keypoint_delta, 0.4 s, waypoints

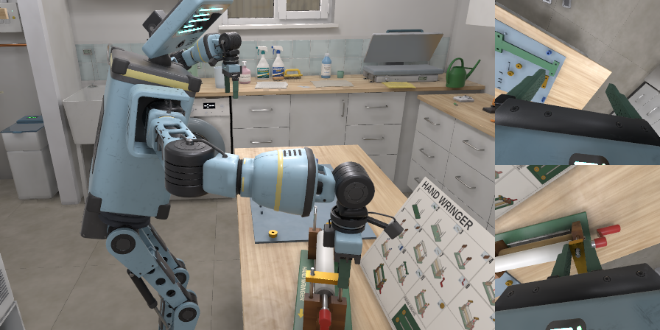R 188 523 658, 0 100 -1, -19 -1 -98, 23. L -73 354 1658, 0 100 0, -32 -1 95, 110. Base. Camera 689, -1 38 92, 100 1 0

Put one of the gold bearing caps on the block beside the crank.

R500535500496499477504500524 L500500500 B500500500
